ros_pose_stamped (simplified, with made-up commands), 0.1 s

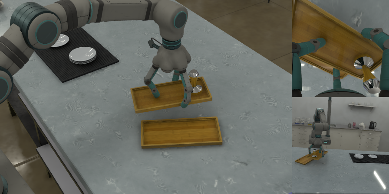R 711 5 91, -1 1 -100, 88 -47 -1, 114, tips 0 -52 178, 70 24 179, -70 25 179. Camera -103 -1029 1054, 45 66 -60, 80 -60 -5
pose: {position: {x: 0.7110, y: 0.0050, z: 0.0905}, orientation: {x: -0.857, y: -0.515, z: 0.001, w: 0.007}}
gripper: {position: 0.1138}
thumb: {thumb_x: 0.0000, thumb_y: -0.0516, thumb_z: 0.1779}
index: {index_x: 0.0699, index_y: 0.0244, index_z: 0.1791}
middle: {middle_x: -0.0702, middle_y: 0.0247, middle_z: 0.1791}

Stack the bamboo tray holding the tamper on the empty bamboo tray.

pose: {position: {x: 0.6909, y: -0.0410, z: 0.0827}, orientation: {x: -0.873, y: -0.488, z: 0.003, w: 0.002}}
gripper: {position: 0.0990}
thumb: {thumb_x: 0.0000, thumb_y: -0.0495, thumb_z: 0.1784}
index: {index_x: 0.0239, index_y: 0.0139, index_z: 0.1709}
middle: {middle_x: -0.0243, middle_y: 0.0141, middle_z: 0.1710}
